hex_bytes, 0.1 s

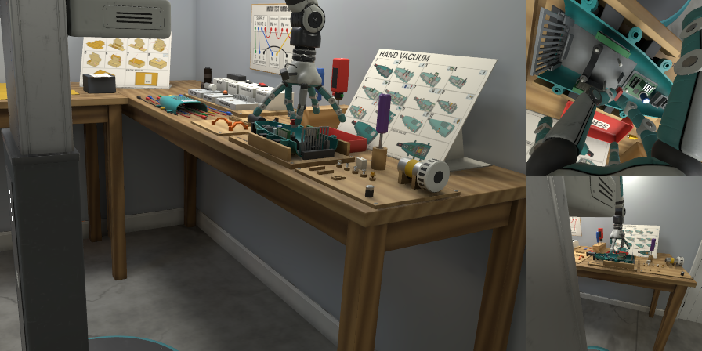R 99 241 1419, -5 100 -2, -10 2 99, 73, tips 0 -8 147, 112 -37 129, 5 9 148, -68 93 131, -110 -36 130. Base. Camera 1179, 1 27 96, 100 -4 0

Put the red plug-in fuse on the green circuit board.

8087E1780800800800A25800800800800800800800800800800800800800800800800800800
